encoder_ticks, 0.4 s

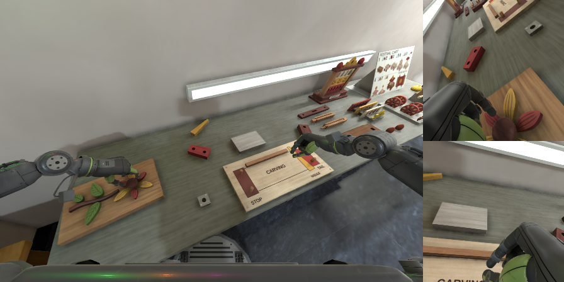R joints 2 78 -9 113 81 -47 27, 438 -336 866, -2 38 -93, 100 4 -1, 0, tips 15 38 124, 16 56 126, 6 43 74, -10 40 66, -21 39 60. L joints 52 91 -76 117 111 -38 -53, 348 323 810, 3 -2 -100, -48 87 -3, 27, tips 15 -18 124, 15 -74 125, 7 -45 63, -10 -43 56, -22 -42 50. Torso joints 362. Base. Head 0 49. Camera 99 0 1328, 66 0 -75, 0 -100 0
2073,2935,1951,3330,2974,1511,2357,0,15,38,124,16,56,126,6,43,74,-10,40,66,-21,39,60,2635,3079,1187,3377,3309,1612,1444,27,15,-18,124,15,-74,125,7,-45,63,-10,-43,56,-22,-42,50,362,0,0,2048,2048,2603

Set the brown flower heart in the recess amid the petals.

2073,2936,1951,3330,2974,1511,2357,0,15,38,125,16,56,126,7,43,75,-10,40,67,-21,39,60,2638,3083,1191,3380,3311,1607,1447,27,16,-18,124,15,-76,125,7,-44,73,-10,-39,62,-22,-41,56,362,0,0,2048,2048,2602
